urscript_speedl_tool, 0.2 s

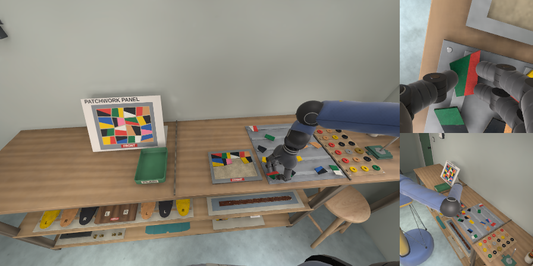R 369 696 419, 0 100 1, -29 -1 96, 20, tips 0 -22 176, 15 21 178, -15 21 179. Base. Head -5 45. Camera 727, 0 71 71, 100 1 0

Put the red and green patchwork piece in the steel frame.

speedl(in_tool([0.000, 0.000, 0.000, 0.00, 0.00, 0.00]), a=5)
rq_move(235)
set_thumb([0.000, 0.024, -0.001])
set_index([0.000, -0.027, -0.003])
set_middle([0.000, -0.028, -0.003])
set_base([0.000, 0.000, 0.00])
set_head([0.00, 0.00])
